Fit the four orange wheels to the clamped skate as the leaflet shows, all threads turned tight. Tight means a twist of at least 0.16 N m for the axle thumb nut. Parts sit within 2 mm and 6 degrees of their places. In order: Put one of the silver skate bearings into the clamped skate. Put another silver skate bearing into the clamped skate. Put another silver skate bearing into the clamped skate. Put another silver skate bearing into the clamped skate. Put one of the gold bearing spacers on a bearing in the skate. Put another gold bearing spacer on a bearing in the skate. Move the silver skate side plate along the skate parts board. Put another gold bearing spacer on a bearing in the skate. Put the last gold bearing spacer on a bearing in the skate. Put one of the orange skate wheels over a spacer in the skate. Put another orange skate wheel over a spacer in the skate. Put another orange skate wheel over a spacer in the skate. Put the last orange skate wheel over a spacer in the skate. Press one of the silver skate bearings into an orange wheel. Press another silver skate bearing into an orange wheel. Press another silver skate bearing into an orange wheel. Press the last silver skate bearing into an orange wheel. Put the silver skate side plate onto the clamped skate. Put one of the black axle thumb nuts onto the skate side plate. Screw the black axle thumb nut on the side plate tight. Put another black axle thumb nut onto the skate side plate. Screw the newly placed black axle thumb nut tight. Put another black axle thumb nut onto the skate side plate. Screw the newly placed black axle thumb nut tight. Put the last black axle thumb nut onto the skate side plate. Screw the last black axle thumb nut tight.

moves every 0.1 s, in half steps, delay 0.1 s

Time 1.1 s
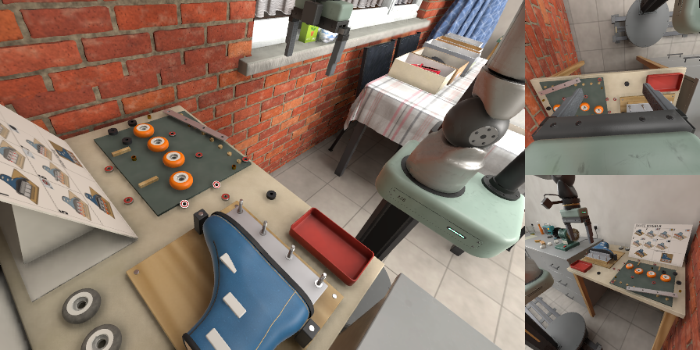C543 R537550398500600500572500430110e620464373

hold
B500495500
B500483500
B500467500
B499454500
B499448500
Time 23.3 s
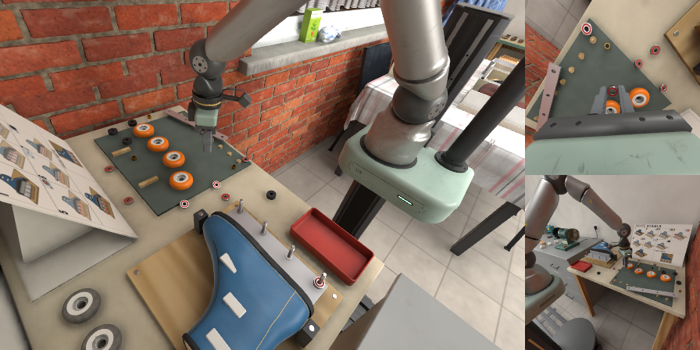C543 R482607381499600500504500400021e548490368

R558474417499506499500
R561478417499506499500
R562480415500506500500
R562484415500506500500
R561486417500506500500
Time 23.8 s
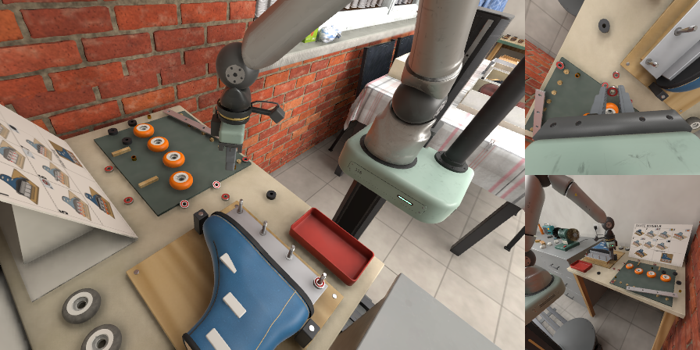C543 R499600358500600500498500400021e565481360

R559490415499506499500
R562492412499504499500e549492473
R562494412501504499500
R564498414501506499500
R561500417499506499500
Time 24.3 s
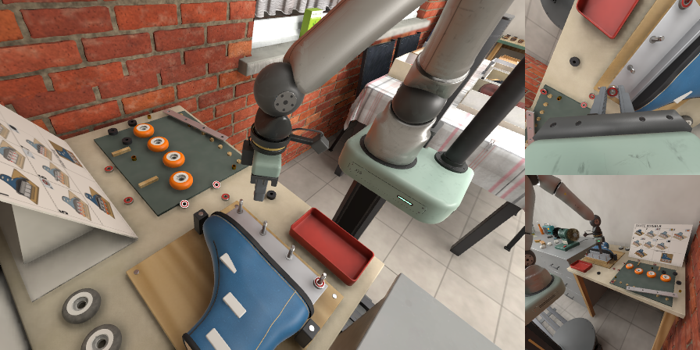C543 R516598335500600501493501400021e579477353

R559504418497506500500
R556510421500504500500
R547516433500504500500
R537520449
R523522472
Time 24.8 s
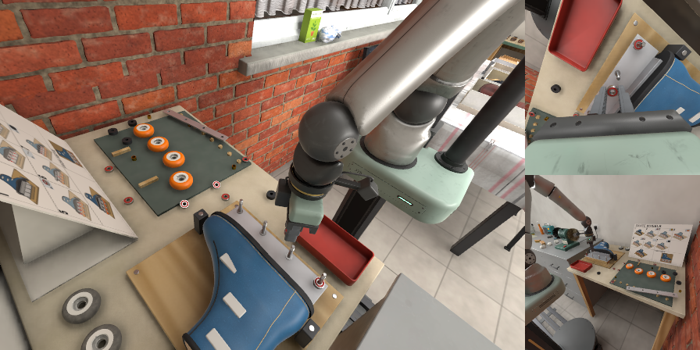C543 R531600314500600500489500401021e588478346

R508522489
R500514497
hold
hold
hold
R500506500500490500500
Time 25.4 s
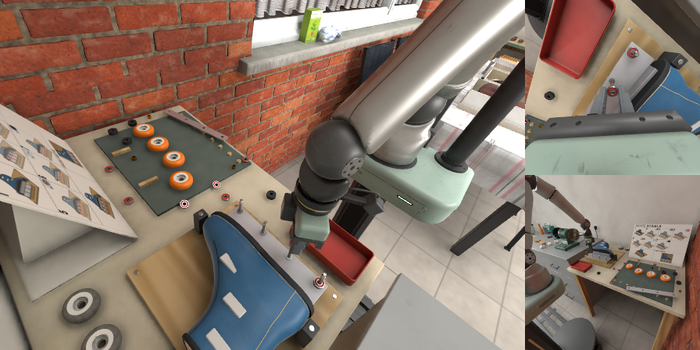C543 R533604311500600500489500401021e588480343

R500510500500478500500
R500510500500472500500
R501508501500472500500
R501508501500472500500
R500508500500472500500
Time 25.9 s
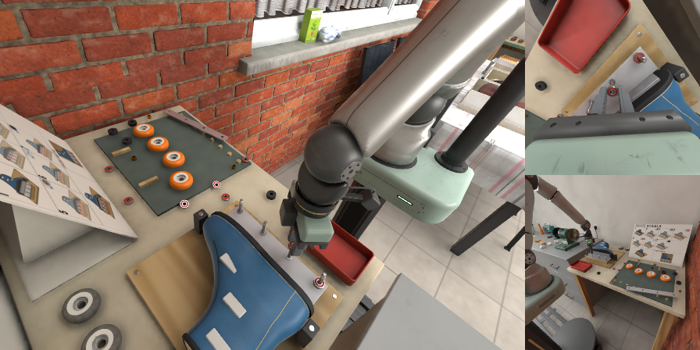C543 R533606312500600500510500400021e586481343

R500510500500472500500
R500510500500472500500
R500504500501480499500
R500496500501490499500
R500494500500496500500
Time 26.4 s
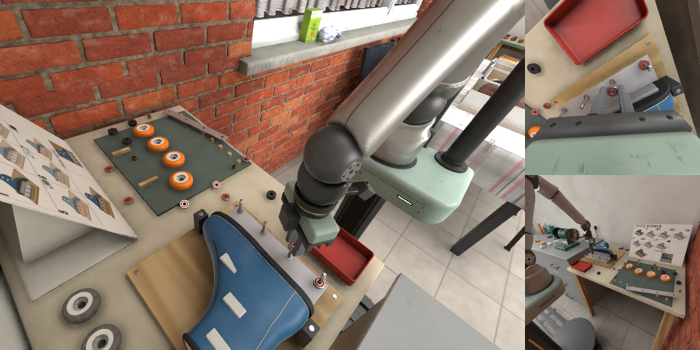C543 R533606312501600500532500405021e584480345

hold
hold
R500500500
hold
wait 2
R500500500500500500510
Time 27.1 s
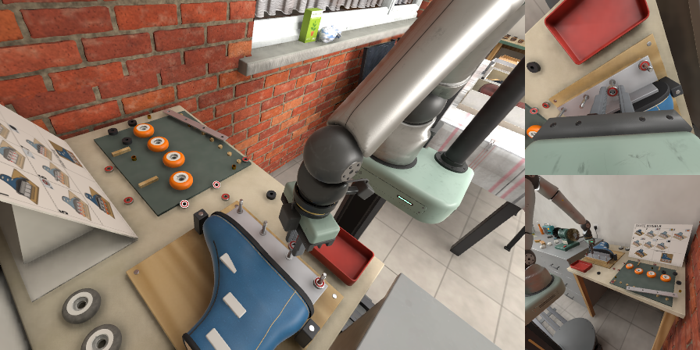C543 R533606312500600500533500405021e584480345

R500500500500500500509
hold
hold
R500496500
R500490500
R500486500
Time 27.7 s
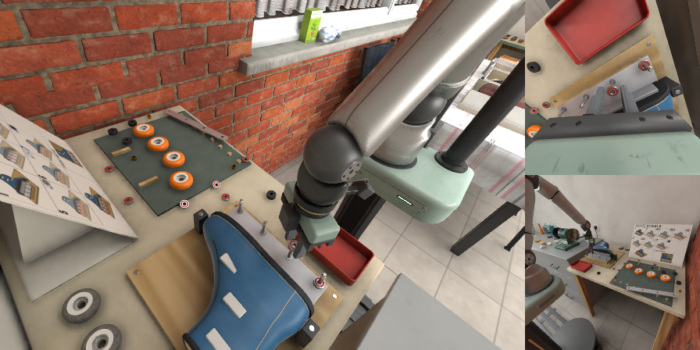C543 R533605312500600500533500405030e584480345

R500490500
R499494499
hold
R500500500
R501502501500500500483
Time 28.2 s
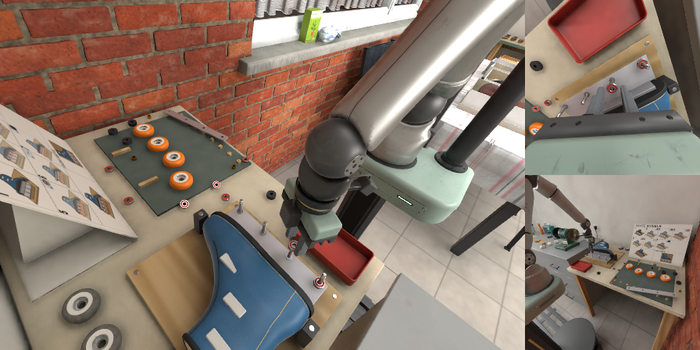C543 R533603312500600500533500405030e585479346

hold
R500500500
hold
hold
R500506500
R500516500
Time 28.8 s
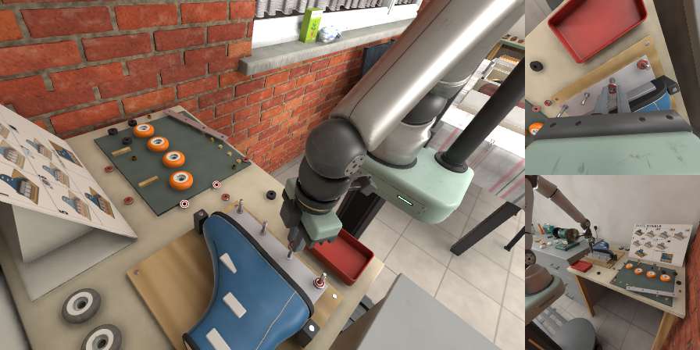C543 R533603312500600500533500405013e585479346

R500522500
R500526500
R500538500
R500546500
R501548501
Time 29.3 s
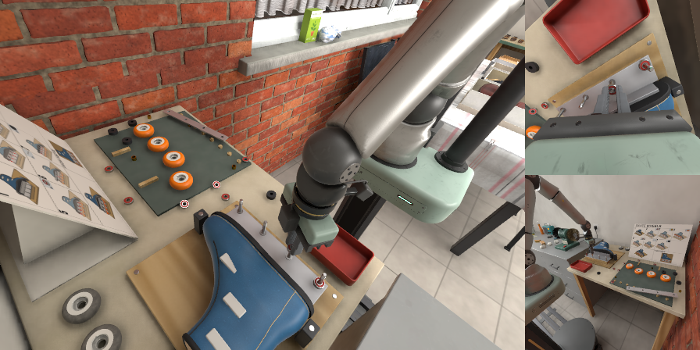C543 R532607312500600500533500405013e583481344

R501546501
R500542500
R500540500
R500532500
hold
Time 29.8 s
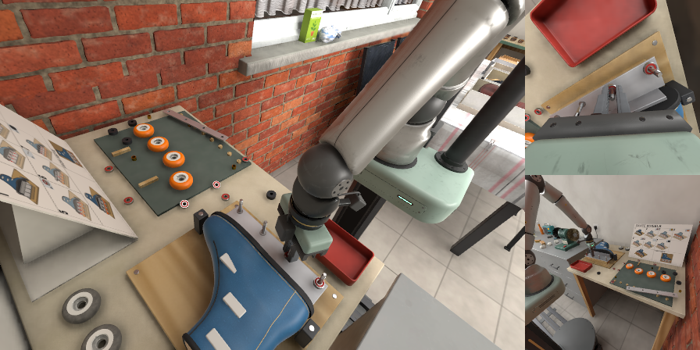C543 R532614312500600500533500405013e580484341

hold
R501502499
R500482500
R499446501
R497416506499502501500
R480416525500508500500
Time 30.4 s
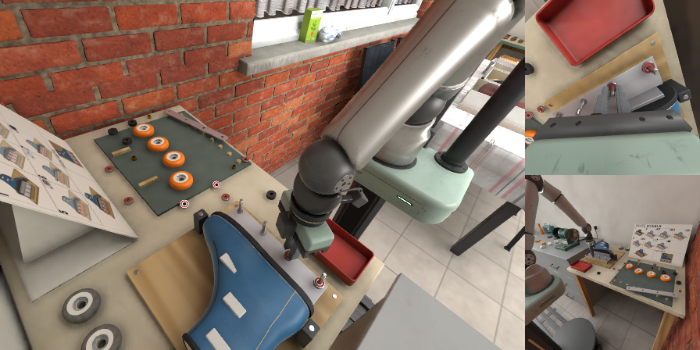C543 R532609312500600500533500406013e582482344

R462432550500514500500
R445458569500516500500
R441480576500516500522
R436498578500518500500
R436508581500518500500
